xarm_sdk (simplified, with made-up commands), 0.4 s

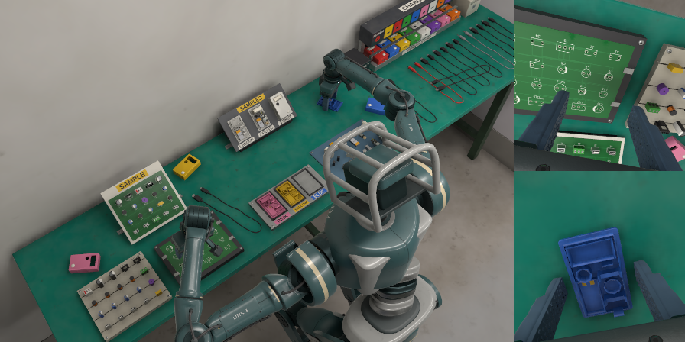R 605 -395 15, 0 0 -100, -40 92 0, 68. L 344 392 133, 22 14 -97, -1 99 14, 60. Base. Camera -361 623 1474, 49 -33 -81, -60 -80 -3
right.set_servo_cartesian([605.1, -395.2, 14.8, 179.9, -0.1, -156.6])
right.set_gripper_position(528)
left.set_servo_cartesian([344.0, 391.7, 132.6, 172.0, 12.4, 178.7])
left.set_gripper_position(466)
base.move(0.0, 0.0, 0.0)

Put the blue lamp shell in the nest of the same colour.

right.set_servo_cartesian([604.9, -395.7, 14.9, 179.9, -0.1, -156.6])
right.set_gripper_position(397)
left.set_servo_cartesian([343.8, 391.8, 132.5, 172.0, 12.4, 178.7])
base.move(-0.2, 0.0, 0.0)
